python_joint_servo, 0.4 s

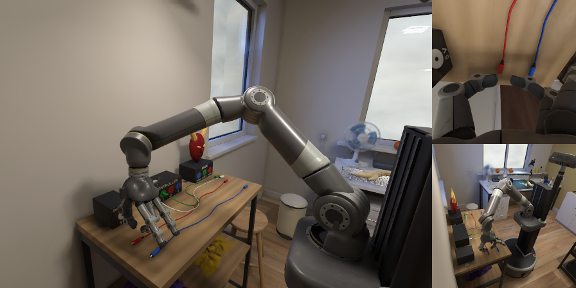R joints 15 45 54 88 -52 77 -161, 602 242 902, -7 12 -99, -100 -4 7, 23, tips 0 -24 158, 30 125 157, 0 22 160, -30 124 157. Torso joints 658. Base. Camera 128 614 1342, 47 -85 -25, -87 -50 5
arm.servo_j([0.267, 0.783, 0.946, 1.542, -0.899, 1.342, -2.806])
arm.gripper.move(0.023)
arm.move_thumb(0.000, -0.024, 0.158)
arm.move_index(0.030, 0.125, 0.157)
arm.move_middle(0.000, 0.022, 0.160)
arm.move_ring(-0.030, 0.124, 0.157)
torso.move(0.658)
base.move(0.000, 0.000, 0.000)

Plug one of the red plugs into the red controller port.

arm.servo_j([0.257, 0.816, 0.927, 1.555, -0.908, 1.293, -2.779])
arm.move_thumb(0.000, -0.025, 0.158)
arm.move_index(0.030, 0.124, 0.157)
